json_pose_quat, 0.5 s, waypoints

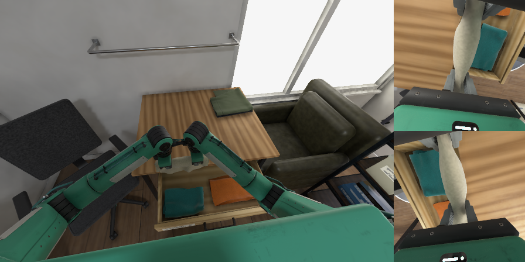R 494 -60 921, 7 0 -100, 100 -1 7, 27. L 495 67 918, 7 0 -100, -100 1 -7, 21. Base. Head -9 49. Camera 133 -11 1546, 65 -10 -75, -15 -99 0
{"right": {"position": [0.494, -0.060, 0.921], "rotation": [0.025, 0.709, 0.705, 0.025], "gripper": 0.027}, "left": {"position": [0.495, 0.067, 0.918], "rotation": [0.025, -0.705, 0.709, -0.027], "gripper": 0.021}, "base": [0.000, 0.000, 0.000], "head": [-0.149, 0.851]}

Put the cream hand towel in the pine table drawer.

{"right": {"position": [0.437, -0.063, 0.855], "rotation": [0.038, 0.707, 0.705, 0.034], "gripper": 0.025}, "left": {"position": [0.435, 0.064, 0.855], "rotation": [0.033, -0.704, 0.708, -0.040], "gripper": 0.019}, "head": [-0.147, 0.849]}
